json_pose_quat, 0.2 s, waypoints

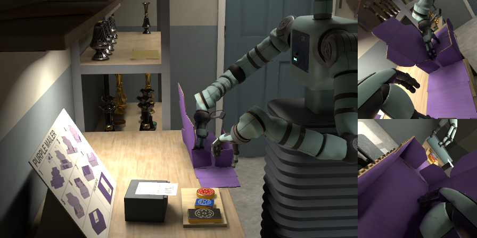R 428 -25 813, 8 1 -100, 23 97 3, 81, tips 13 -9 102, 18 89 104, 3 90 105. L 384 271 901, 10 -13 -99, -59 79 -16, 59, tips 13 -4 105, 18 -75 105, 3 -75 105. Base. Camera 615 1579 1452, -6 -95 -30, -100 6 0
{"right": {"position": [0.428, -0.025, 0.813], "rotation": [0.038, 0.117, 0.992, 0.009], "gripper": 0.081, "thumb": [0.013, -0.009, 0.102], "index": [0.018, 0.089, 0.104], "middle": [0.003, 0.090, 0.105]}, "left": {"position": [0.384, 0.271, 0.901], "rotation": [0.025, -0.316, 0.945, -0.078], "gripper": 0.059, "thumb": [0.013, -0.004, 0.105], "index": [0.018, -0.075, 0.105], "middle": [0.003, -0.075, 0.105]}, "base": [0.000, 0.000, 0.000]}

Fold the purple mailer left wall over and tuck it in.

{"right": {"position": [0.429, -0.026, 0.803], "rotation": [0.036, 0.116, 0.993, 0.006], "thumb": [0.009, -0.006, 0.102], "middle": [0.003, 0.091, 0.106]}, "left": {"position": [0.319, 0.286, 0.865], "rotation": [0.269, -0.151, 0.950, -0.038], "gripper": 0.060, "thumb": [0.013, -0.003, 0.105]}}
